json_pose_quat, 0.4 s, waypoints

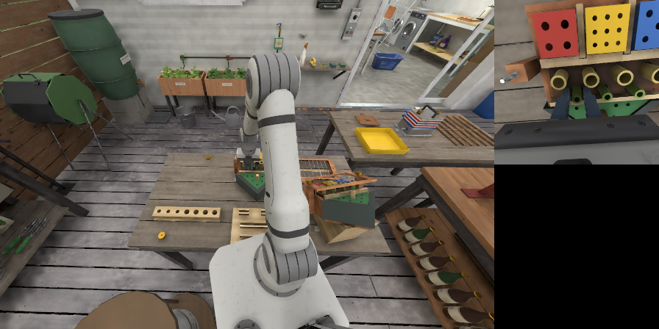R 528 -44 111, 0 0 -100, -32 -95 0, 22. Base. Head -17 50. Camera -2 127 789, 62 -19 -76, -29 -96 0
{"arm": {"position": [0.528, -0.044, 0.111], "rotation": [0.000, 0.987, -0.163, -0.001], "gripper": 0.022}, "base": [0.000, 0.000, 0.000], "head": [-0.299, 0.868]}

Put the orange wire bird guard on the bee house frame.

{"arm": {"position": [0.527, -0.050, 0.152], "rotation": [0.001, 0.987, -0.159, -0.002]}}
